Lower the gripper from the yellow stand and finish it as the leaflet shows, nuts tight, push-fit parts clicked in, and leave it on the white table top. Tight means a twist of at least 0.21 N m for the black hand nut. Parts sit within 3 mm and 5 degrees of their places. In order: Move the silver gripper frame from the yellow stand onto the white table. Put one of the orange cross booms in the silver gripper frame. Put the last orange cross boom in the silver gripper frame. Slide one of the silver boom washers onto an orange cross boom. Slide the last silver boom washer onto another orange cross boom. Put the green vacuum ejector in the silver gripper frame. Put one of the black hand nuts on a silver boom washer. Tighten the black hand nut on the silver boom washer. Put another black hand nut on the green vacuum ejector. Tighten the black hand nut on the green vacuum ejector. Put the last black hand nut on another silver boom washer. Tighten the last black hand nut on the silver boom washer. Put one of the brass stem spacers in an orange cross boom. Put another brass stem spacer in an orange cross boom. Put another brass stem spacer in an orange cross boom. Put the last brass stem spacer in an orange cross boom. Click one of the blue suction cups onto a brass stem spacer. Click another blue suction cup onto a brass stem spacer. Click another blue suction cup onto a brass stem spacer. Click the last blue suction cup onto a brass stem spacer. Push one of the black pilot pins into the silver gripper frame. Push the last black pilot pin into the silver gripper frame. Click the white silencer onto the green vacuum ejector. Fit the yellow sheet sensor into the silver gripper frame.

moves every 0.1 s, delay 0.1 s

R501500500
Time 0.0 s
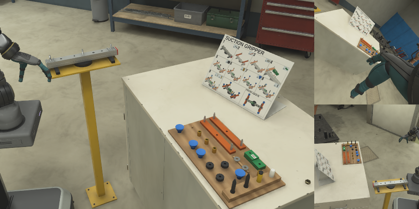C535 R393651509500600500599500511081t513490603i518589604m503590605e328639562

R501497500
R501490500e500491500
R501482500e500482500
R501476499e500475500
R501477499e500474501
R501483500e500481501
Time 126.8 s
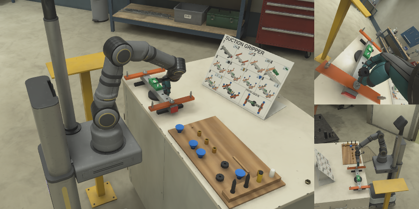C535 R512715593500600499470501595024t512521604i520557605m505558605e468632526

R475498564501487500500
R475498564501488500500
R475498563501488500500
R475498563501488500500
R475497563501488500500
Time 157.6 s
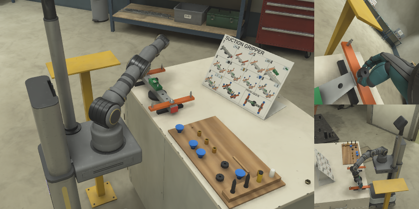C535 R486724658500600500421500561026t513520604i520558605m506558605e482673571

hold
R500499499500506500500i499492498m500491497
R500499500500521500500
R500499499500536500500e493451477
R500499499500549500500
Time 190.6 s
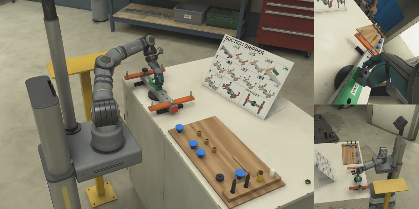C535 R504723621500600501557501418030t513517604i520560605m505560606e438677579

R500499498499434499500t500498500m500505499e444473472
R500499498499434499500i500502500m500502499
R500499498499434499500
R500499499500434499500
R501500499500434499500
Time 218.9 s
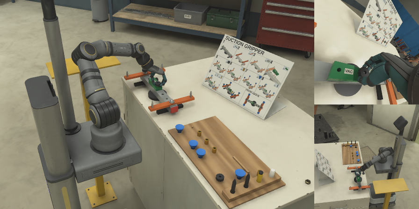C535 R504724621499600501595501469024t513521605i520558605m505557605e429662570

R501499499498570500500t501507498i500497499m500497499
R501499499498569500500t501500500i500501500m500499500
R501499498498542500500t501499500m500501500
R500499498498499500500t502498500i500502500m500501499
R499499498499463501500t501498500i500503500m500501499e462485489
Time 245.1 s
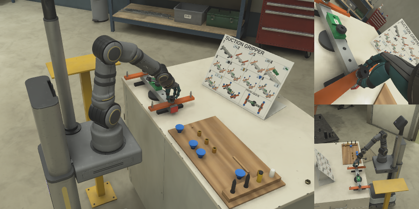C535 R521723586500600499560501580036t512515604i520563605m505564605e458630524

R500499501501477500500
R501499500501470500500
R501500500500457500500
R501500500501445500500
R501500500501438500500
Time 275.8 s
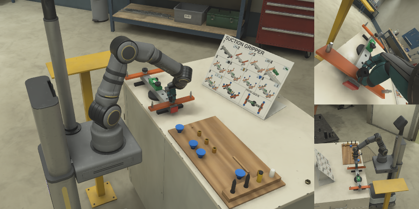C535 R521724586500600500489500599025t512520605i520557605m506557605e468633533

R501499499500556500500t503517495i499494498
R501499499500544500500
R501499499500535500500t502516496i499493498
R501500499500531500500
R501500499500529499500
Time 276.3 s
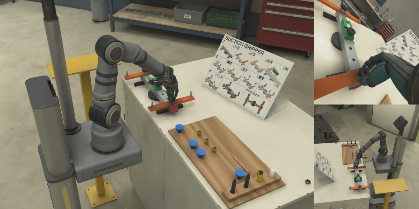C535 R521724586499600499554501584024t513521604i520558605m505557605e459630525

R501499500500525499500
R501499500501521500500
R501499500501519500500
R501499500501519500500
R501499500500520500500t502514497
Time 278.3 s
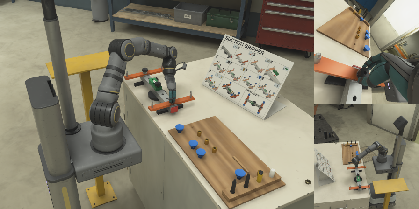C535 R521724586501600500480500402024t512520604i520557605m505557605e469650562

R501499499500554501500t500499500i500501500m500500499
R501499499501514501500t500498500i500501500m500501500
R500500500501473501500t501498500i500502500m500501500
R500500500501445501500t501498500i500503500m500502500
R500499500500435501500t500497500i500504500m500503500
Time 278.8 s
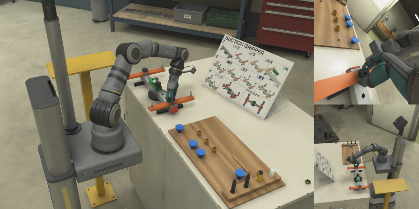C535 R521724586501600500469500405030t512517605i520559605m505559605e471651562

R501499500500432501500t500498500m500504500
R501499500500432500500i500502500
R500499500500432500500i500502500
R500499500500432500500t501500500
R500500500500432500500
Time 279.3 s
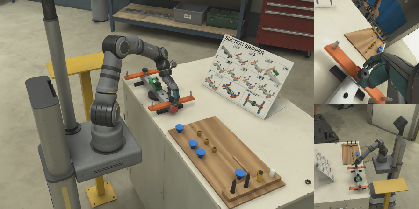C535 R521724586500600500564500423036t512515605i520563605m505563605e460639550

R500500500500432500500
R499500500500432500500
R499500500500434500500
R499500499500439500500
R499500499501444500500
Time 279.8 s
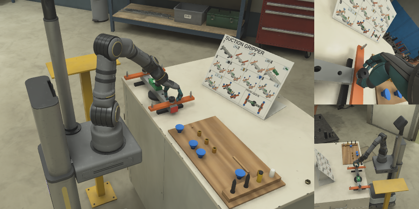C535 R521724586500600499599500512036t513515605i520563605m505563605e457631530

R500500499501453500500
R501499500501465500500
R502499500501475500500
R502499500501480500500
R501499499500482500500
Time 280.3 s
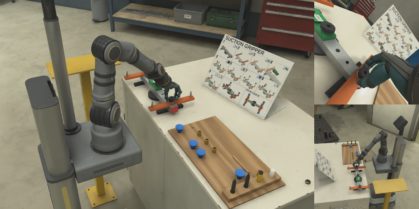C535 R521724586499600500580501560036t513515605i520563605m505563605e457630524

R501499499500482500500
R501499499500481500500
R501500500500478500500
R501500500500472500500
R501499501501467500500
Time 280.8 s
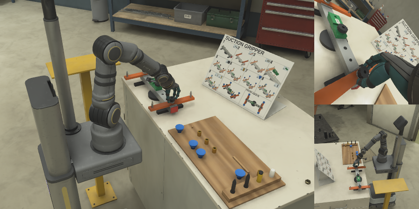C535 R521724586499600499558501582036t513515605i520563605m505563605e459630525

R501498501502463500500
R501499501501454500500
R500499500501445499500
R501500500501448500500
R501500499501459500500
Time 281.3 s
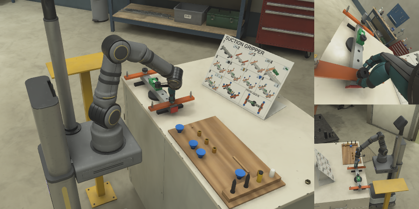C535 R521724586500600500493500600036t513515605i520563605m505563605e467633532

R500500499500475500500
hold
hold
hold
hold
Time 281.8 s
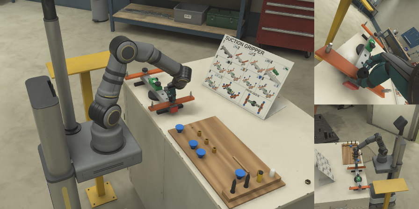C535 R521724586500600500472500596036t513515605i520563605m505563605e471635535

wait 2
R501500499
Rt500503500i500498500m500497500
Rt500505500i500496500m500495500
Rt500505500i500496500m500495500
Rt500505500i500496500m500495500
R500500499t500502500i500496500m500495500
Rt500499500i500498501m500500499
Rt501513497i499495499m500494497
Rt502527491i498489497m500487495
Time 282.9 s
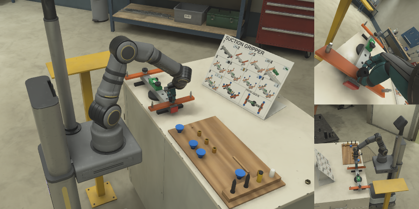C535 R521724586500600500472500596025t513520604i520558605m505558605e471635535

Rt504535484i498484494m500482492
Rt504534485
Rt504534485i498483494m499481492
Ri497483494
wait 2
R500500500500520500500t504531486i497485495m498483493
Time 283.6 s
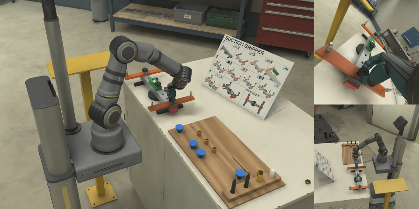C535 R521724586500600500472500596023t513522604i521557605m506557605e471635535

R500500500500541500500t504530487
R500499499500556500500t504530488i497486496m499484494
R501500499500558500500
R501500499501548500500t504531487i498485495
R501500499501535500500
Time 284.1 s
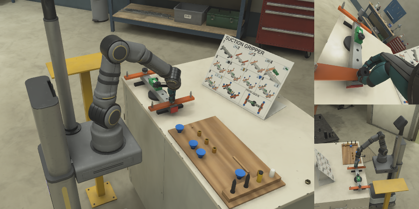C535 R521724586500600499533501594023t513522604i520557605m505557605e461630526

R501500499500525500500t504530488i498485495
R501500499500521500500
R501500499500520500500t505528489i498486496
R501500499500520500500m499484494
R501500499500520500500i498487496
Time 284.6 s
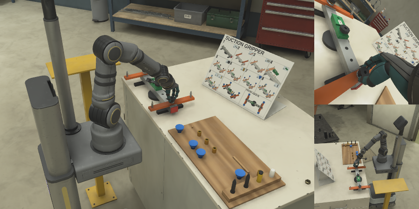C535 R521724586500600500565500576023t512522604i521557605m506558606e458630524

R501500499500519500500t505527490m499485494
R501500499501519500500t506526490
R501500499500520500500
R501500499500520500500
R502500499500520500500
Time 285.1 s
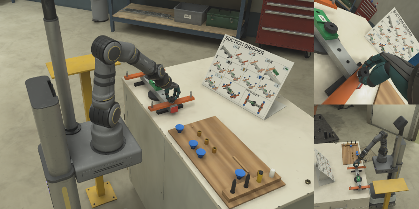C535 R520724586500600500584500555023t510522604i521557605m506558606e457630524

R502500499500524500500
R502500499500537500500t509526490m498484493
R502500499500544500500
R501499499500534500500
Rt511528489i496487496m500485494
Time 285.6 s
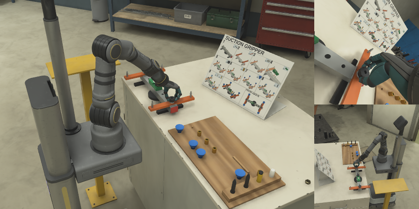C535 R521724586500600499599500512022t509522604i522557605m505557605e457631530

R501499500501506500500
hold
Rt514528489
R501499501500501500500
hold
Rt514527490m499487495
Rt510518495i498491497m499491497
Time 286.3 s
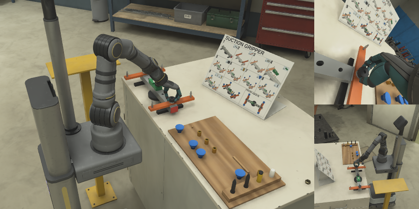C535 R521724586500600500600500503022t509522604i521557605m505556605e457631531

Rt503504499i499498499m500498499
Rt500499500i500501500m501501500
Rt500499500i500501500m501502500
Rt501499500i500502500m500502500
Rt501499500i500503500m500502500
Rt503494500i500506500m500507500
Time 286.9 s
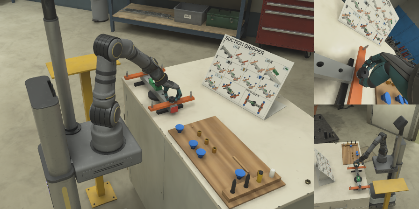C535 R521724586500600500600500502028t508519604i521560605m505559605e458631531

Rt504494500i499504500m500506500
Rt504496500m500503500
Rt502499500
Rt501501500
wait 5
R501500499
Rt501502500i500498500m500497500
Rt501508500i500492500m500495500
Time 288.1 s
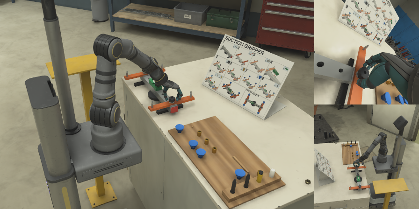C535 R521724586500600500600500502036t512515604i520564605m505563605e458631531

Rt500510500i500495500m500495500
Rt500504500i500495500m500495500
Rt500498500i499500500m500495500
R501500499t501506499i499497499m500497499
Rt502521494i498491497m500492496
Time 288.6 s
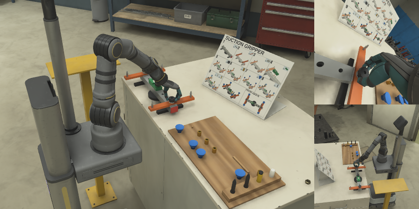C535 R521724586500600500600500502026t513519604i520558605m505557605e458631531

Rt503533487i498485495m499487494
Rt504535485i498483495m499485494
Rm499484493
Ri498482494
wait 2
R501499499500513500500
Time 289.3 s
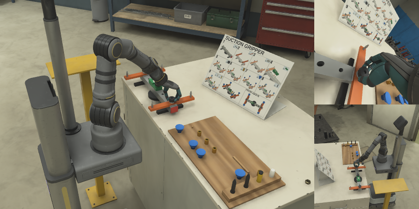C535 R521724586500600500600500502022t512522604i521557605m504556604e457631531

R501499499500525500500
R501500500500534500500m501486494
R501500499500535500500
R501500499500525500500t508532487i497484495m501487495
Rt511530488i496486496
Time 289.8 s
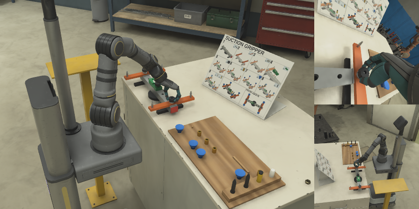C535 R521724586500600500594500465021t506522603i522556605m505557605e459633539

R501499498500505500500t513528489i496488496m499487495
Rt514525491i496489496m499488495
Rt514523492i497490497m499489496
Rt511517495i498492498m499492497
Rt503506499i499497499m500497499
Rt499500500i501500500m500501500
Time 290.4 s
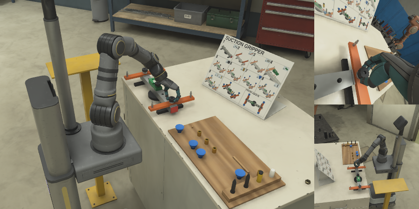C535 R521724586501600500591499459023t506521604i521556605m505557605e459634540

Rt499499500i500501500m500502500
Rt500499500i500502500m500502500
Rt500499500i500502500m500503500
Rt502494500i500505500m500505500
Rt505494500i499505500
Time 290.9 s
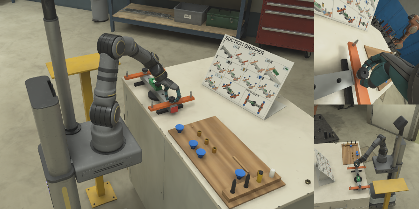C535 R521724586500600500591500458030t505518604i521560605m505561605e459634540

Rt506496500
Rt505499500
R501498500t503501501
R501488499
R504479496500498500500t501503500i500497500m500498500
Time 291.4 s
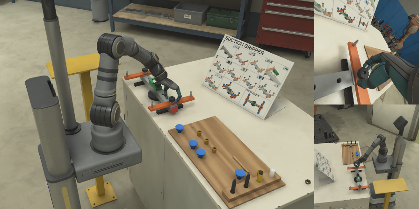C535 R521723586500600500591500458037t512514604i520564605m505564605e459633539

R515478486500492500500t501505500i500495500m500495500
R528484476500485501500t501502500i500498500m500498500
R538492468500480501500t501509498i499497499m500497499
R541497465500478500500t500501500i500498500m500498500
R541499464500478500500t501507499i500496500m500496500
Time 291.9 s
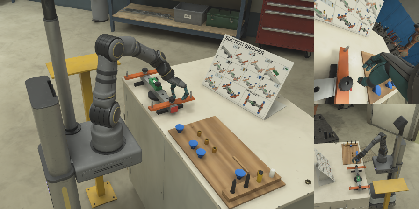C535 R532717576500600500598500478025t513522604i520559605m505559604e459631530

R540500464500478500500t502518495i499490498m500491497
R538499463500478500500t500502500i500499500m500499500
R534500461500478500500t499493502i500504501m500503501
R525500457501479500500m500505502
R516502455501479499500
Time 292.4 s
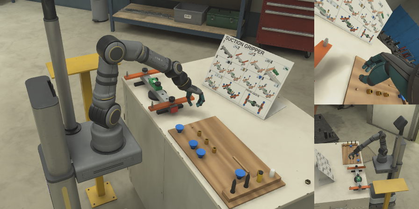C535 R547717560498600500599502511022t513523604i520558605m505558605e461630525

R509506457500481499500
R505511462500482499500
R504517466499483499500
R503522467500483499500
R503526469500483499500
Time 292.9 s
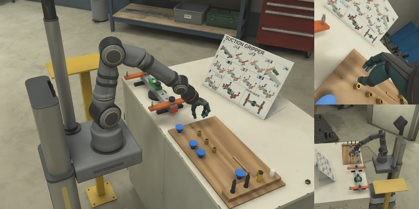C535 R549723544499600500593501536025t512520605i520559605m505558605e463630521

R503526477500487499500
R502522486500492499500
R501514494
R501507498
hold
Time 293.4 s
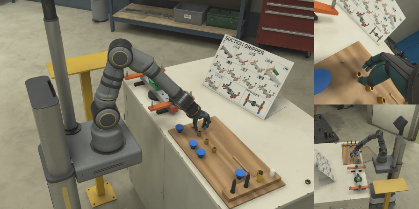C535 R550731537500600500588500547025t512520605i520559605m505558605e470632521

hold
hold
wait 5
R499506500
R499512500
R499516500
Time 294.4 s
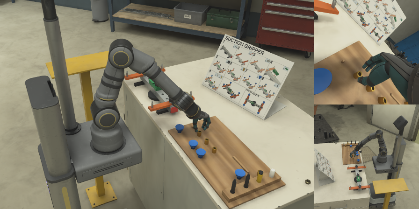C535 R550733537500600500588500547025t512520605i520559605m505558605e471632522

R500515500
R500510500
hold
hold
Rt500505500i500497500m500497500
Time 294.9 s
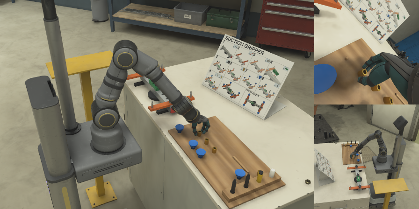C535 R550737538500600500588500547025t512520605i520559605m505558605e474633522

Rt500507500i500495500m500495500
R501500500t500507500i500494500m500495500
Rt500506500i500494500m500495500
Rt500505500i500494500m500495500
Rt500500499i500499500m500495500
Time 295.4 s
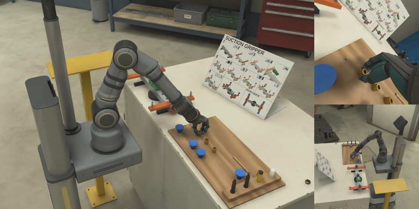C535 R550737538500600500588500547013t512527605i520552606m505552606e474633522

Rt501505498i500497499m500499499
Rt501510497i499495498m500498498
hold
hold
R500487501500499500500
R499473504m500497499
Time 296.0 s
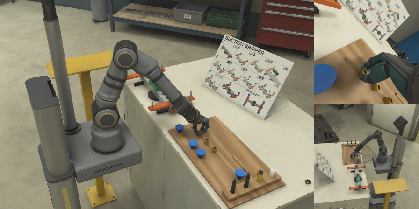C535 R550737538500600500588500547011t512528605i520552606m506552605e473633522

R496457514500497500500
R492449526500495500500
R489449539500493501500
R486456547500492501500
R484470555500492501500
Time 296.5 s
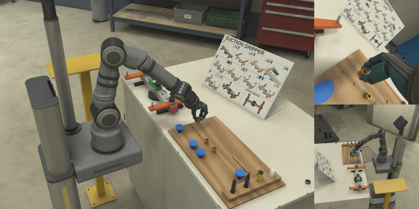C535 R547718548500600500585500553011t512528605i520552606m506552605e460630520

R482482561500492500500
R481491566500492500500
R481495567500492500500
R481497568500492500500
R480498567501492500500
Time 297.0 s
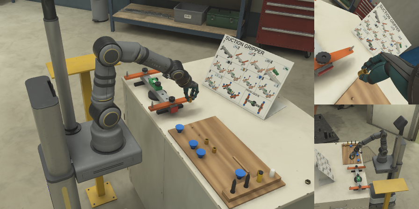C535 R539711574500600499578500563011t512528605i520552606m506552605e459630523

R480498567501492500500
R480497567501493500500
R480497567501493500500
R480497567501492500500
R480497567501492500500
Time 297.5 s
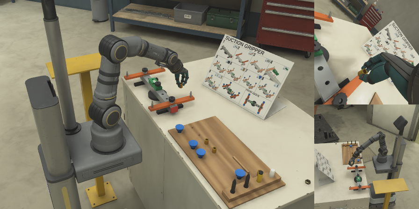C535 R530711604500600500570500571011t512528605i520552606m506552605e464632533

R481498567500492500500
R481498567500492500500
R481498567501492500500
R480497566501492500500
R480497566501492500500
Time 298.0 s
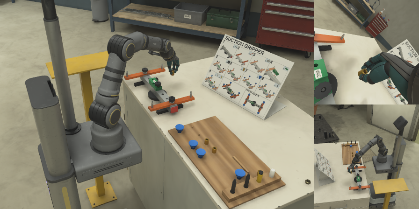C535 R521710633500600499561501579011t512528605i520552606m506552605e469640548

R480497566501493500500
R481497565501493500500
R483497560501493500500t502509497i499494498
R485499552501493500500
R490505537
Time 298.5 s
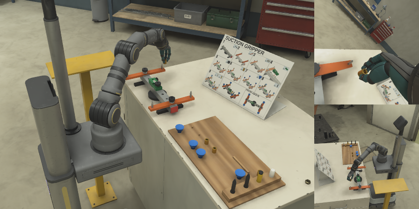C535 R512709661499600499552501585011t512528604i520552606m506552605e472657566

R494511522
R497510510501499500500
hold
hold
hold
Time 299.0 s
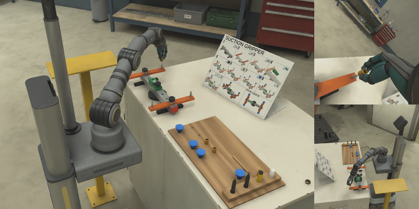C535 R510712669500600500549500587011t513528604i520552606m506552605e473664571

R501499499
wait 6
R501505498501500501500
R502510497
R502511497501500501500
R501510498
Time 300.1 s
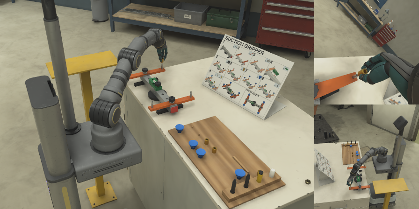C535 R510715669499600501549500587011t513528604i520552606m506552605e473663571

R500511499
R500513499
R501516499
R501517499
R501515499
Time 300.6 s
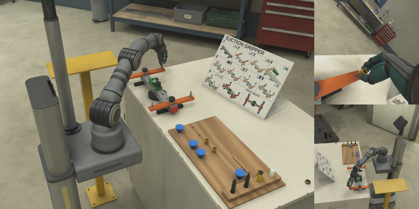C535 R510721669498600501549500587011t513528604i520552606m506552605e473664571

R500512499
R500507499
hold
hold
hold
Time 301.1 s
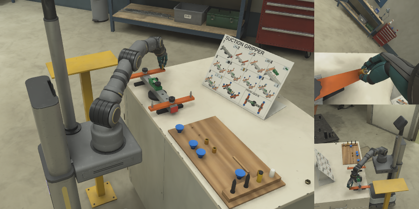C535 R510724669499600501549500587011t513528604i520552606m506552605e473664571

Rt501506499i499495499
Rt500502500i500498500m500499500
Rt500499500i500501500m500501500
Rm500502500
Rt500499500i500502500m500502500
Rt500498500i500503500m500503500
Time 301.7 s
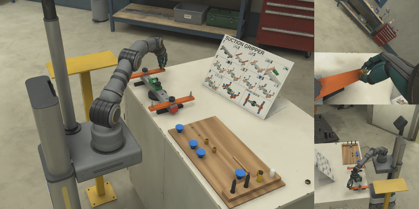C535 R510724669499600501549500587015t512526605i520554606m506553605e473664571

Rt500497500i500503500m500503500
Rm500502500
hold
hold
R501497499i500499500
R501486498
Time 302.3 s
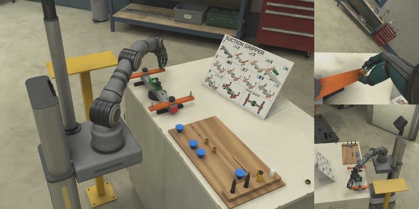C535 R510724669498600501549500587021t512523605i520557606m506556605e473664571

R502475494t500498500i500501500m500501500
R507471478t500497500i500502500m500502500
R513476459500501500500
R518485443500502500500
R520493435
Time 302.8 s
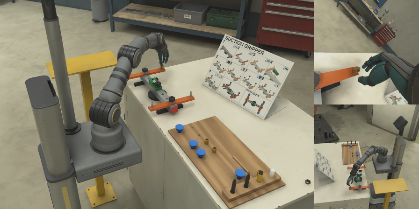C535 R513715660499600501550500587025t512521605i520558606m506558605e473652562

R521498432499502500500
R522499431499503500500
R521499431
R522499431499503500500
R522500431
